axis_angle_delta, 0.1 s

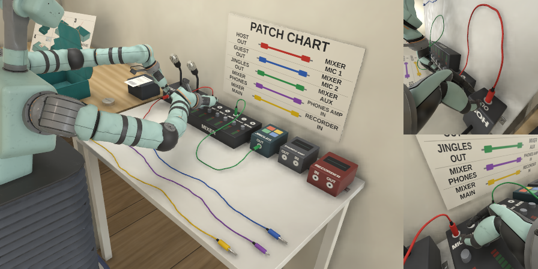R 780 -138 866, 65 54 -53, 64 -77 0, 12, tips 14 22 104, 13 57 105, 6 36 57. L 714 85 862, 54 29 -79, 1 94 35, 11, tips 14 -23 104, 13 -57 105, 6 -36 57. Base. Camera -217 -1081 1554, 60 60 -53, 72 -70 3

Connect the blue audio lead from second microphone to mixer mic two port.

right position: -0.6 -0.3 0.1; rotation: -0.07 -0.02 1.00 2.1; gripper: 1.2; thumb: 0.0 0.0 0.0; index: -0.1 0.0 0.0; middle: 0.0 0.0 0.5
left position: -0.1 -0.2 0.6; rotation: -0.03 0.98 0.18 0.1; gripper: 1.2; thumb: -0.1 0.1 0.0; index: 0.0 0.0 0.0; middle: -0.1 -0.1 0.2
base: 0.0 0.0 0.0
